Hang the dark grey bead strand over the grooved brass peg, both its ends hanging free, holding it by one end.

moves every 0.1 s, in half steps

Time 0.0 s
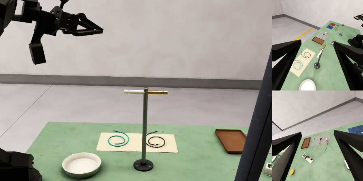C518 R677541399477523595590542512066 L478524433585534539545488412066

R500494500501500498500 L500494500501500498460
L501500507504502500460
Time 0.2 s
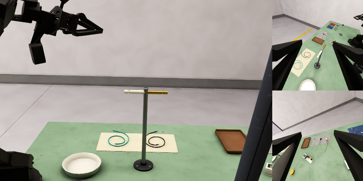C518 R677541399477523595590542512066 L478524433585534539545489412058

L500512521511504506460
L501536544520508513500
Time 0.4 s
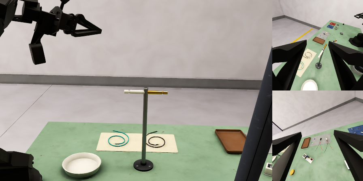C518 R677541399477523595590542512066 L478525434585534539544493411040

L501564569529512522500
L506588590543518534500
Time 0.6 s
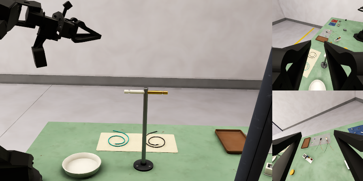C518 R677541399477523595590542512066 L478528438585535539542501409026

L515602603554526547500
L521608604564534555500
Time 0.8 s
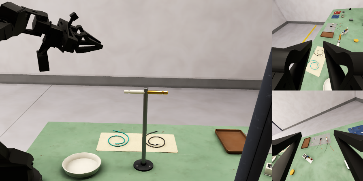C518 R677541399477523595590542512066 L479537448582541540532524408022

L525604597565540560500
L529596586567544561500
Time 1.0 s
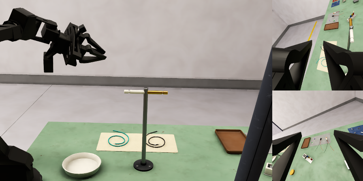C518 R677541399477523595590542512066 L480544454580546539520541411022

L532586579567548561500
L535574574568552559500
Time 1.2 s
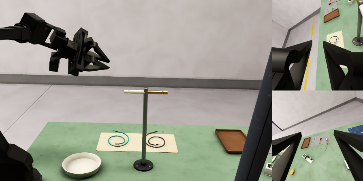C518 R677541399477523595590542512066 L482552460576553538500558418022

L535568569566556559500
L536564563564558558500
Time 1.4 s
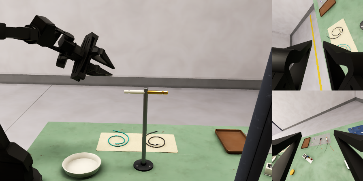C518 R677541399477523595590542512066 L485560466572560536472572436022

L537562561563560557500
L541560559563562557500
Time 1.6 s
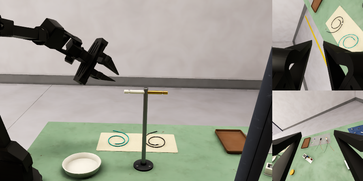C518 R677541399477523595590542512066 L488565470568565534451575455022

L543562555562566554500
L544562553560568553500
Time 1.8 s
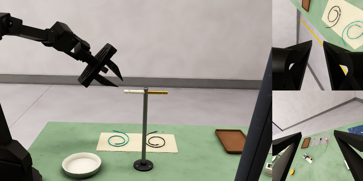C518 R677541399477523595590542512066 L491571474564570533434571478022

L545562552558570552500
L548562551558572552500
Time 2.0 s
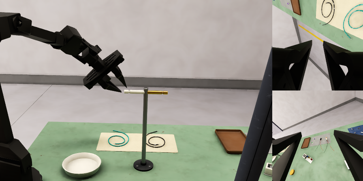C518 R677541399477523595590542512066 L494577478560574532422562502022

L553562549557574549500
L557566547556576548500
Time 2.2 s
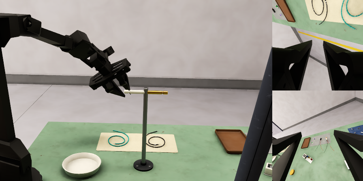C518 R677541399477523595590542512066 L497582481556577531417548528022

L559568543554576547500
L564572541553578545500
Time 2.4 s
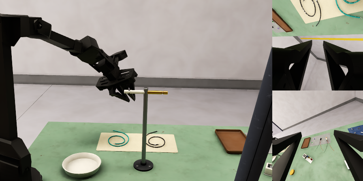C518 R677541399477523595590542512066 L502589484552580531420532551022

L573576542551578544500
L575576538544568535500
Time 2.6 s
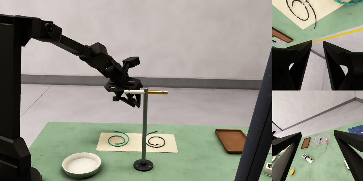C518 R677541399477523595590542512066 L507596487548582531431514571022

L571572529531550526500
L561558522520530513500
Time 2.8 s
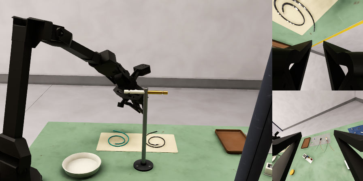C518 R677541399477523595590542512066 L512602488546583530440504580022

L549542515
L535522510
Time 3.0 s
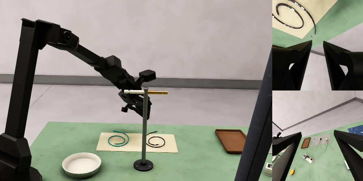C518 R677541399477523595590542512066 L514606489546584530443502582022

L523504508505502498500
hold
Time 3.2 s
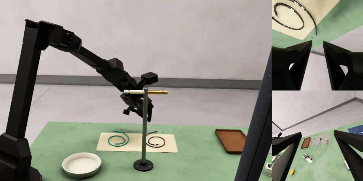C518 R677541399477523595590542512066 L516608489546584530444501583022

hold
L511488508
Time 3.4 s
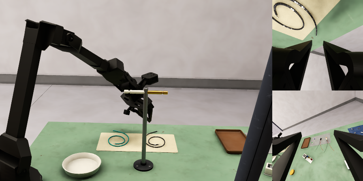C518 R677541399477523595590542512066 L516608489546584530444501583022

L519498508
L528512506
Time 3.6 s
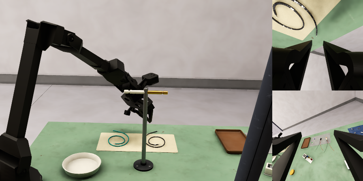C518 R677541399477523595590542512066 L517609489546584530444501583022

L535524510504502497500
L538532514
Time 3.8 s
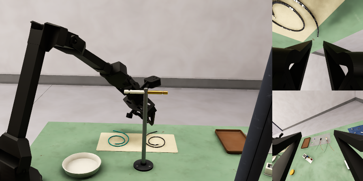C518 R677541399477523595590542512066 L519612489546584530444501583022

L533530518
L526526519
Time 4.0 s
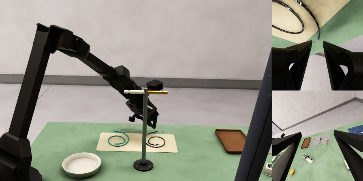C518 R677541399477523595590542512066 L521616490546584530445501583022

L520522518
L516518516505500496483
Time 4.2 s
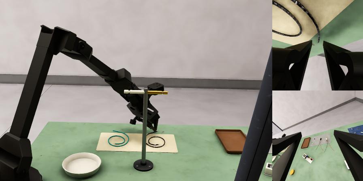C518 R677541399477523595590542512066 L522619491546584530445501583022

L514510512
hold
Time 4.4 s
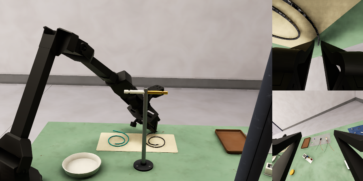C518 R677541399477523595590542512066 L522621491546583530445501583008

hold
hold
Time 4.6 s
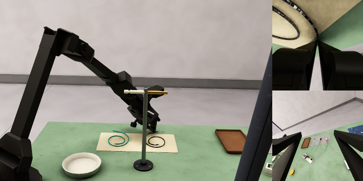C518 R677541399477523595590542512066 L522621491547583530445501583002

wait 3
L507462504
L506432501
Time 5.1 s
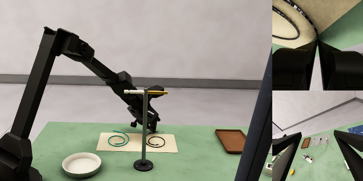C518 R677541399477523595590542512066 L522621491546584530445501583002

L508392498504502497500
L512348495
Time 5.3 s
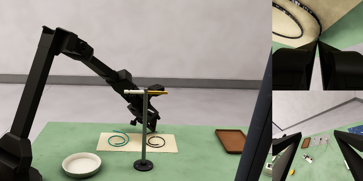C518 R677541399477523595590542512066 L522618490545585527445502583002

L513312493511502492500
L510298485
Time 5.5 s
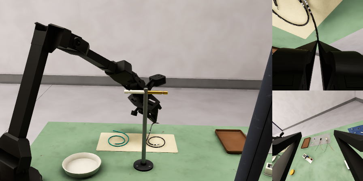C518 R677541399477523595590542512066 L522607489545585528445502583002

L509294471
L511292458511502492500
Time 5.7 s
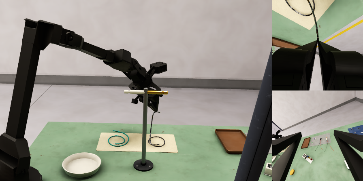C518 R677541399477523595590542512066 L523595486545585528445502583002

L509296446
L507298436512502491500
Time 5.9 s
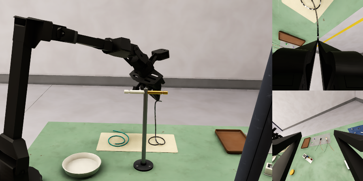C518 R677541399477523595590542512066 L523583482545585528445502583002

L503304431
L501310428
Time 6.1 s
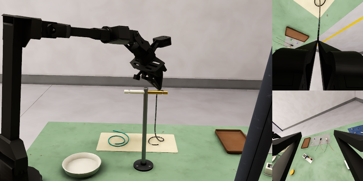C518 R677541399477523595590542512066 L524572477546584529445502583002

L499318427511502492500
L500328425
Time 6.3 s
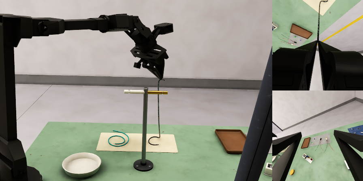C518 R677541399477523595590542512066 L524564473546584529445501584002

L499340427509502491500
L499350431509502491500
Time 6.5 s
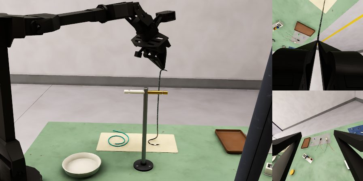C518 R677541399477523595590542512066 L524552467546584529445501584002

L496362436
L494374440
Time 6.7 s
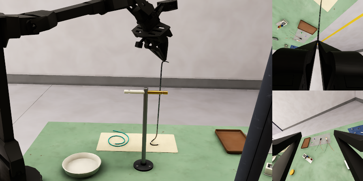C518 R677541399477523595590542512066 L525544462547583530446501584002

L492386448
L491398454
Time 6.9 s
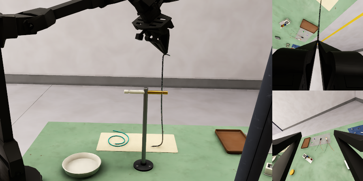C518 R677541399477523595590542512066 L525539459547583530446500584002

L491412461
L490424467
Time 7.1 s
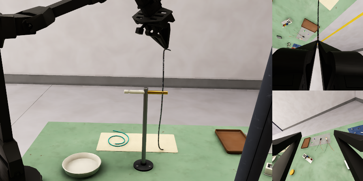C518 R677541399477523595590542512066 L525535457547583530446500584002

L491438475
hold
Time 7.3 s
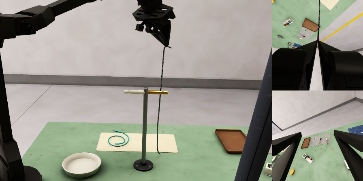C518 R677541399477523595590542512066 L525533456547583530446500584002

hold
L490458490507500490500
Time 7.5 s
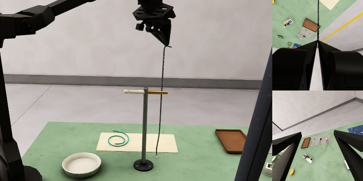C518 R677541399477523595590542512066 L525533455547583530446500584002

hold
hold
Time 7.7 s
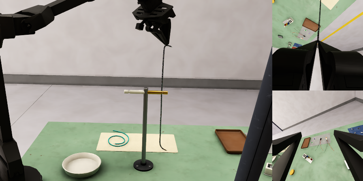C518 R677541399477523595590542512066 L525532455547583530446500584002

hold
hold
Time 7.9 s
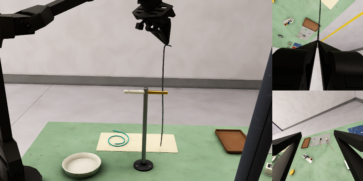C518 R677541399477523595590541512066 L525532455547583530446500584002

hold
hold
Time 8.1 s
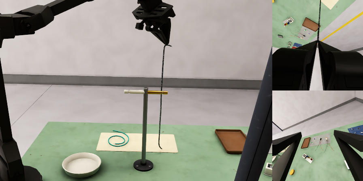C518 R677541399477523595590541512066 L525532455547583530446500584002

hold
hold
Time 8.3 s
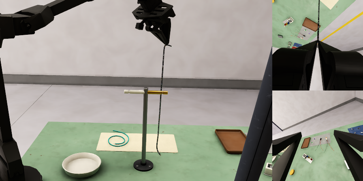C518 R677541399477523595590541512066 L525532455547583530446500584002

hold
hold
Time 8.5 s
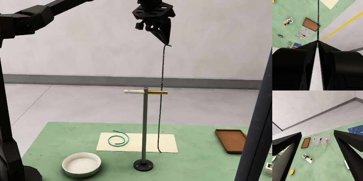C518 R677541399477523595590541512066 L525532455547583530446500584002

hold
hold
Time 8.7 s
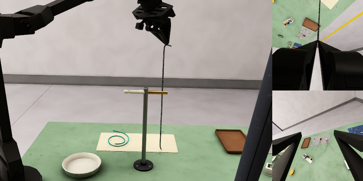C518 R677541399477523595590541512066 L525532455547583530446500584002

hold
hold
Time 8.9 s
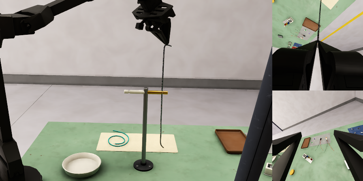C518 R677541399477523595590541512066 L525532455547583530446500584002

hold
hold
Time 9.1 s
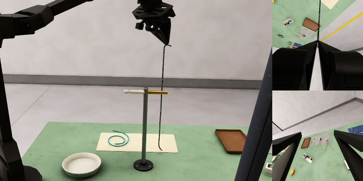C518 R677541399477523595590541512066 L525532455547583530446500584002

hold
hold
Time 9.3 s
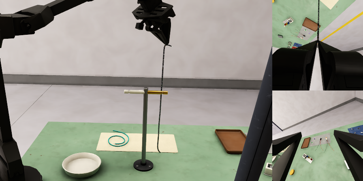C518 R677541399477523595590541512066 L525532455547583530446500584002

hold
hold
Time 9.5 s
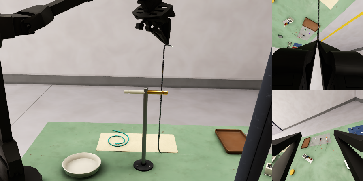C518 R677541399477523595590541512066 L525532455547583530446500584002

hold
hold
